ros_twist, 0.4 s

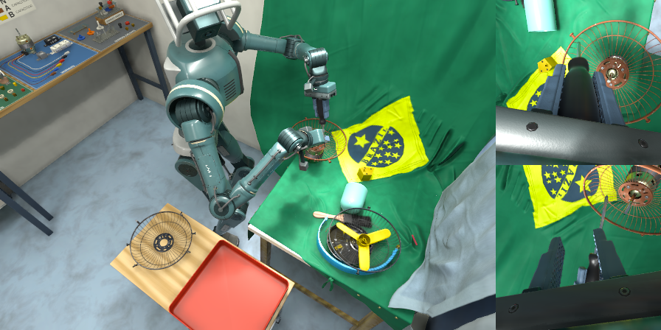R 466 -141 1035, 54 60 -59, -78 9 -62, 35. L 467 -15 1050, 23 -32 -92, -75 55 -37, 29. Base. Camera 340 -892 1820, -12 61 -78, 99 15 -4

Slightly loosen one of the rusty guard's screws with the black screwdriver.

right_twist: {linear: {x: -0.053, y: 0.097, z: -0.120}, angular: {x: -0.62, y: -0.07, z: 0.40}}
right_gripper: {position: 0.035}
left_twist: {linear: {x: -0.018, y: 0.056, z: 0.015}, angular: {x: 0.61, y: -0.20, z: -1.71}}
left_gripper: {position: 0.000}
cmd_vel: {linear: {x: 0.000, y: 0.000}, angular: {z: 0.000}}
